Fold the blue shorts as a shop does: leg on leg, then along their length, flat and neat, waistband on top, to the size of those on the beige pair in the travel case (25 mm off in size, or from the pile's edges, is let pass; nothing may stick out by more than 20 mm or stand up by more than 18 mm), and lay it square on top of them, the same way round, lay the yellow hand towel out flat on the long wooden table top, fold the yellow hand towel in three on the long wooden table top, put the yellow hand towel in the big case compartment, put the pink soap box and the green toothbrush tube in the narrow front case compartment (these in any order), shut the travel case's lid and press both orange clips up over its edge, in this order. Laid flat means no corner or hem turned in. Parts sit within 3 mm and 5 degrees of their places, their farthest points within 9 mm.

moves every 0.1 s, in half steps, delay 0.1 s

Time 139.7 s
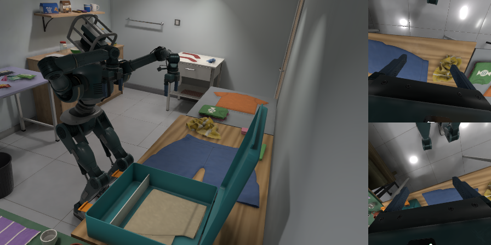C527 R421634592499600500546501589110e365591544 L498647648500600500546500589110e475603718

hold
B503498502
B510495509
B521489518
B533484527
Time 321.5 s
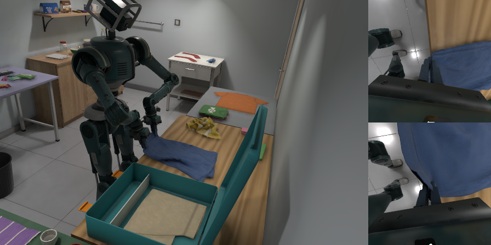C527 R466710585530595511591476466007e444625512 L479710622523597492576477439006e496641694

hold
hold
hold
hold
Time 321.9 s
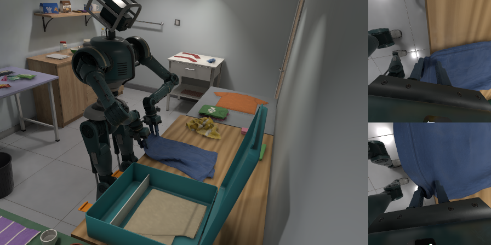C527 R466710585530595511591476466033e444625512 L479710622523597492576477439035e496641694

hold
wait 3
R495500501 L495500501
R488500504501500503500 L488498504501500503500
R484498507501500505500 L482496506501500505500
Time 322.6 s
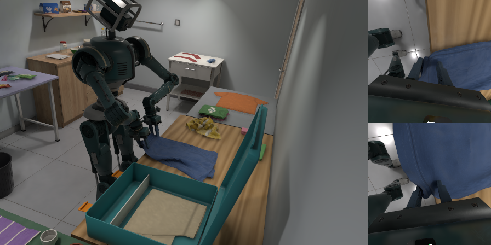C527 R465710585529595511591476466036e444625512 L479710622523597492576477439036e496641694

R484494507501500505500 L485494505501500505500
R489488503500500507500 L491488504504504505500
R495480497498500508500 L496478502504508505500
R500466496498500508500e516470496 L500466500504510505500
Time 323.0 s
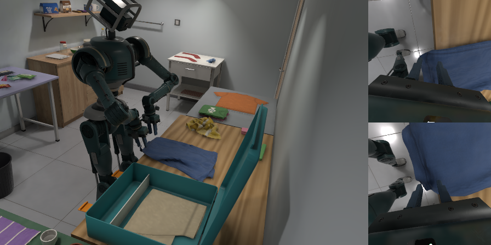C527 R462709586525596512592480466036e444624512 L476707623519598493575481437036e496641694

R500456496498502508500e518464494 L503456502504510505500
R502448492496502507500e516460493 L506448501504510505500
R502446492496502507500e513460494 L507444500504510505500
R504446490498504508500 L507446500504510505500
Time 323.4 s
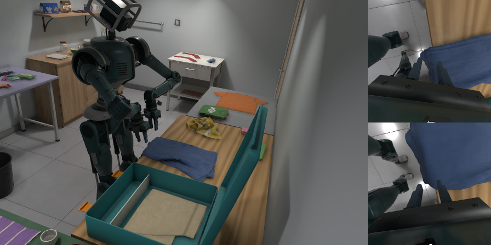C527 R462699584520598509593484465036e447618510 L477698623515599495571486431036e499637694

R506448490498508508494 L511448497502510504494
R514448485498512508500 L516450496502510504500
R520448482498514508496 L524450496502510504493e524464496
R526448476498514508500 L531448491502510504500
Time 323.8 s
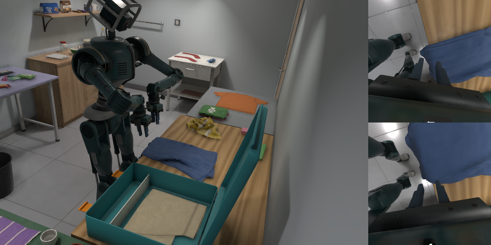C527 R464689582516599507591488461030e449609508 L479688622512599496567489427030e503632693

R532446475499512506497 L538446488504510505497
R538444472499512506500 L544446485504510505500
R543444468498514508496e495450490 L550446484501510505496
R550442465498514508500e493450489 L557444483501510505500
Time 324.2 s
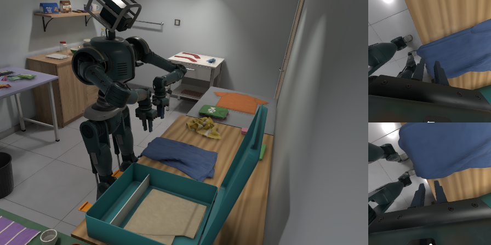C527 R470678577511599504588492453024e447601505 L486677620508600497562493422024e508624692

R555440461498514508497e492454490 L563442482502510504497
R558440458498514508500e491460492 L567440478502510504500e513476494
R562438456499514506496e493464496 L571440476502510504497e517460484
R566438454499514506500e497466501 L576440476504510505500
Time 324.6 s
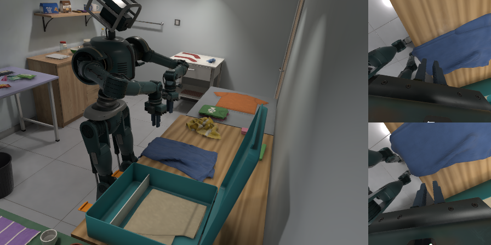C527 R481666569506600502583496444017e446591504 L499664616504600498556496417017e511616691

R567438452499512506500 L578438475503510502500
R557448460499510506500 L566450480503508502500
R544462470500508504500 L549462485502506501500
R524480484 L526480492
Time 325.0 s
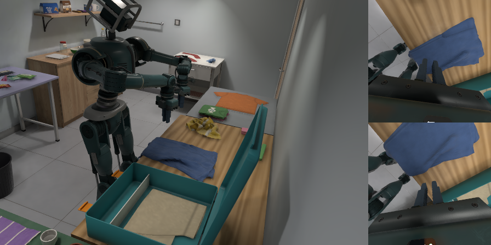C527 R495654559501600501577499437013e445585504 L514652611500600500550500414014e515608686

L509494496500500500497
L500500500500500500497
hold
hold
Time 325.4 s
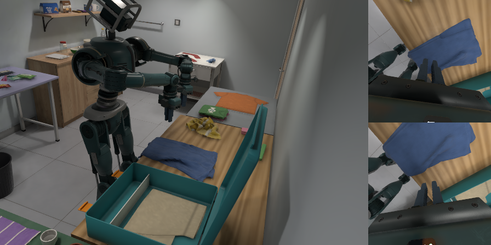C527 R498651557500600501576500435013e446584504 L517650610500600500549500413011e515606684

hold
R500502500 L500504500
R500510500e502508501 L500510500e499508502
R500522500e502520501 L500522500e499520502
R500534500e502532501 L500532500e500532500
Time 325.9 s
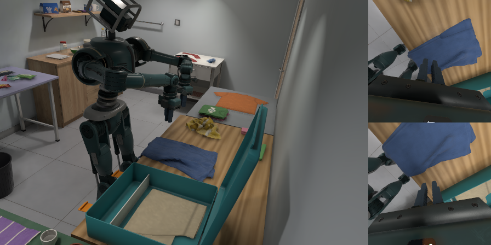C527 R498652557500600500576500435013e446584504 L517651610500600500549500413011e515607684

R500542500e502540501 L500544500e501540503
R500550500e502546501 L500550500e499546502
R500548500e502544501 L500546500e499544502
R500542500e502542501 L501542498e500540500
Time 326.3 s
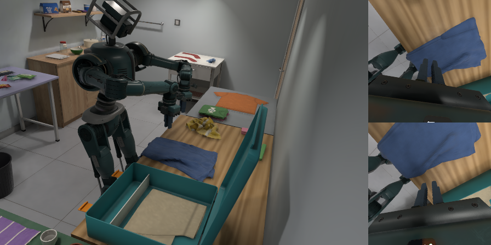C527 R498662557500600500576500435013e446592504 L517661610500600500549500413011e515615685

R500540500e502540501 L501540498e500538500
R500536500e502536501 L500536500e500536500
R500534500e502534501 L500534500e501536503
R500534500e500536500 L500536500e502538501
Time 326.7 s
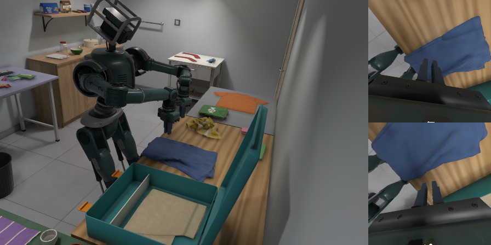C527 R498670557500600500576500435013e446601504 L517669610500600500549500413011e515623684

R500544500e500544500 L500544500e499544502
R500540500e500540500 L500540500e499540502
R500534500e500536500 L500534500e500534500
R500532500e500534500 L500532500e502534501
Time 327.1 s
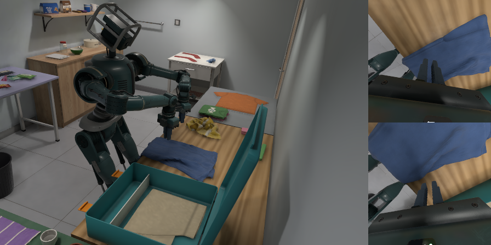C527 R498678557500600500576500435013e446609504 L517677610500600500549500413011e515631684

R498542499e500540500 L500542500e501542503
R500544500e502544501 L500544500e499544502
R500538500e502538501 L500538500e499538502
R500532500e502532501 L500532500e500532500
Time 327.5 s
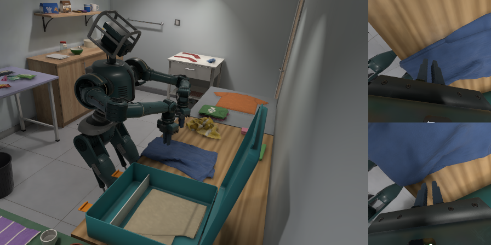C527 R498686557500600500576500435013e446617504 L517685610500600500549500413011e515640685

R500530500e500532500 L500532500e502532501
R500538500e500540500 L500536500e502538501
R500546500e502546501 L500544500e500546500
R500544500e502544501 L500544500e499544502
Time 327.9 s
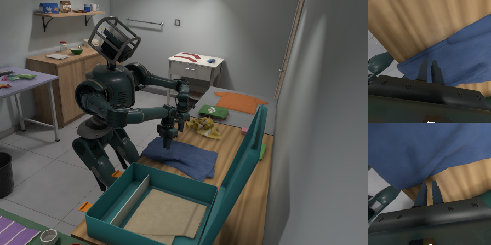C527 R498694557500600500576500435013e446624504 L517693610500600500549500413011e515647684

R500536500e502536501 L500536500e500538500
R500526500e500532500 L500526500e502532501
R500514500e500522500 L500516500e502522501
hold
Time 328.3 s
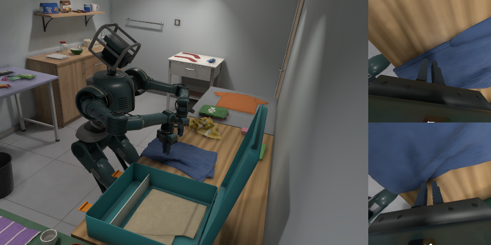C527 R498701557500600500576500435013e446632504 L517700610500600500549500413011e515655684

R500500500
L500500500
hold
hold
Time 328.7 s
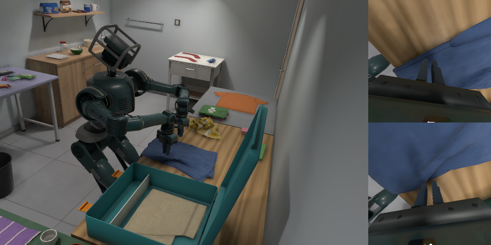C527 R498701557500600500576500435013e446634504 L517700610500600500549500413011e515656684

B503500500
B515498500
B531497501
B542496501
B541496501
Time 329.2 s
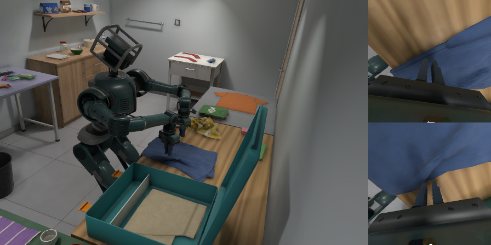C527 R500701556501600500576500435013e451634502 L520699609500600500549500413011e520656682

B529497500
hold
hold
hold
